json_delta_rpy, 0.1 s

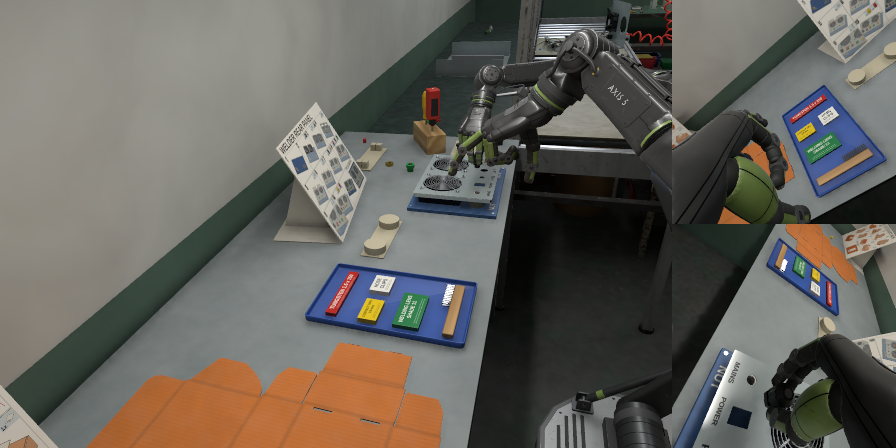R 498 -281 140, 1 -1 -100, 18 98 0, 19, tips 15 30 124, 24 63 125, 6 63 125, -10 43 55, -22 42 51. L 403 269 328, -1 -1 -100, -100 1 1, 61, tips 14 -6 125, 19 -31 88, 4 -132 119, -9 -33 68, -19 -34 62. Base. Camera 368 1137 690, 33 -82 -47, -94 -34 -7

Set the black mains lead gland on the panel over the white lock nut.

{"right": {"position": {"x": 0.0, "y": -0.3, "z": -0.1}, "grip": 0.04}, "left": {"position": {"x": 0.0, "y": -0.4, "z": 0.1}}, "base": {"forward": -1.8, "left": 12.5, "turn_left": -0.1}}
